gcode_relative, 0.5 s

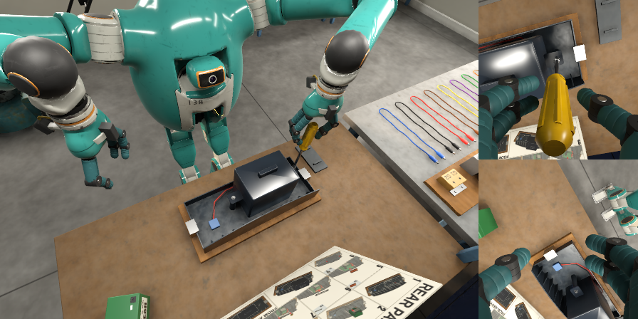R 367 -306 308, 0 0 -100, -86 50 0, 55, tips 0 -37 146, 12 35 147, -12 35 147. L 454 152 268, 2 0 -100, 29 96 0, 38, tips 0 28 145, 12 -27 146, -12 -27 146. Base. Camera 706 -221 742, -47 30 -83, 47 88 6

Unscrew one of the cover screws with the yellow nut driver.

T1 G91 G1 X0.0 Y0.0 Z0.0 A0.0 B0.0 C0.0 S55.6
T2 G91 G1 X3.1 Y-1.8 Z0.2 A-0.3 B1.0 C-62.7 S37.8
